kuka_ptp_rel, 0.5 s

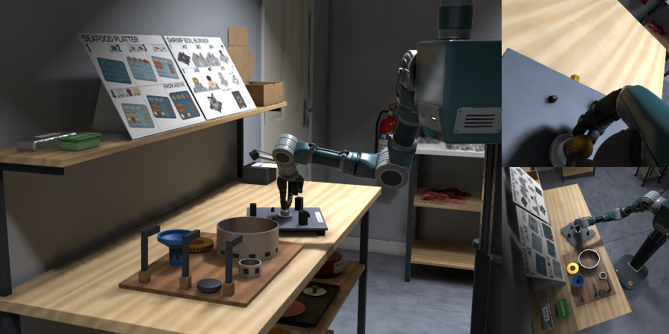R joints -2 32 21 91 -6 -97 84, 360 -567 893, 2 0 -100, -30 -95 -1, 18, tips 18 30 124, 24 63 126, 6 63 125, -10 43 56, -22 42 51. Torso joints 833. Base. Camera 590 1384 1390, -6 -98 -19, -100 6 0

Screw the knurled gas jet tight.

PTP_REL {A1 7.95, A2 -2.42, A3 0.84, A4 -7.28, A5 -5.97, A6 -8.25, A7 10.58}
GRIP(20.6)
SET_thumb({thumb_x -2.6, thumb_y -21.5, thumb_z 6.6})
SET_index({index_x 1.6, index_y 16.9, index_z 5.0})
SET_middle({middle_x 0.2, middle_y 10.0, middle_z 3.5})
